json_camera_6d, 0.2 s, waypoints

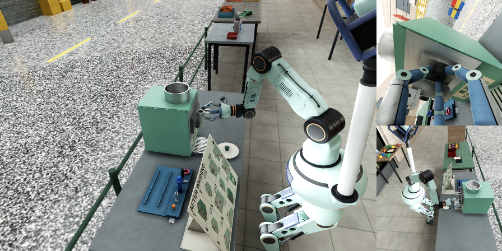R 89 -78 1385, -100 4 2, 4 87 49, 28, tips 0 -22 146, 19 11 145, -19 11 145. Base. Camera 1714, -4 -80 -59
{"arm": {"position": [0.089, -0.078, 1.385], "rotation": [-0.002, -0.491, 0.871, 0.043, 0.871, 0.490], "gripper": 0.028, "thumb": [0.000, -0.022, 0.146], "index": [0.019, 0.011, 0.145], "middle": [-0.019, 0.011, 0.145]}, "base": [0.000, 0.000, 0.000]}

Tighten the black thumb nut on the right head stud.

{"arm": {"position": [0.090, -0.077, 1.385], "rotation": [-0.001, -0.463, 0.886, 0.045, 0.885, 0.462], "gripper": 0.013, "thumb": [0.000, -0.013, 0.143], "index": [0.010, 0.006, 0.142], "middle": [-0.012, 0.007, 0.143]}, "base": [0.000, 0.000, 0.000]}
